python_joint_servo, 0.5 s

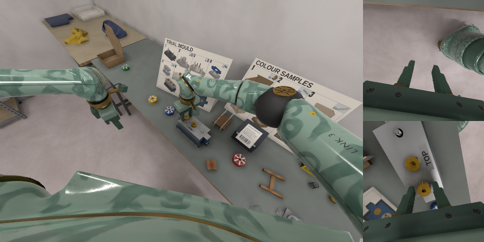R joints 81 -9 -105 52 -118 86 -8, 495 62 91, 0 -1 -100, -72 70 0, 38. L joints 104 73 -119 125 105 -85 33, 353 332 170, 0 0 -100, -70 -71 0, 39. Torso joints 388. Base. Camera 119 14 613, 55 11 -83, 19 -98 0
right.servo_j([1.420, -0.154, -1.830, 0.902, -2.057, 1.501, -0.141])
right.gripper.move(0.038)
left.servo_j([1.816, 1.272, -2.084, 2.183, 1.829, -1.485, 0.575])
left.gripper.move(0.039)
torso.move(0.388)
base.move(0.000, 0.000, 0.000)

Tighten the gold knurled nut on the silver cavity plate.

right.servo_j([1.453, -0.160, -1.898, 0.909, -1.969, 1.448, -1.196])
